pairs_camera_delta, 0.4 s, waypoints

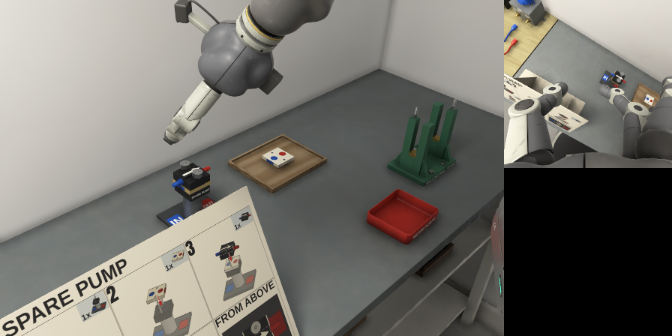R -92 -83 827, -54 49 68, 33 -62 71, 55, tips 0 -49 176, 30 125 157, 0 29 178, -30 125 157. Base. Camera 803, 3 -82 -57

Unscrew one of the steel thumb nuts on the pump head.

position x=-4 y=-1 z=+104 rotation rx=+0.1 ry=+1.8 rz=-1.0 grip=-24 thumb thumb_x=+0 thumb_y=+20 thumb_z=-1 index index_x=+0 index_y=+0 index_z=+1 middle middle_x=+0 middle_y=-6 middle_z=+0 ring ring_x=+0 ring_y=-1 ring_z=+1 | base forward=+0 left=+0 turn_left=+0.0
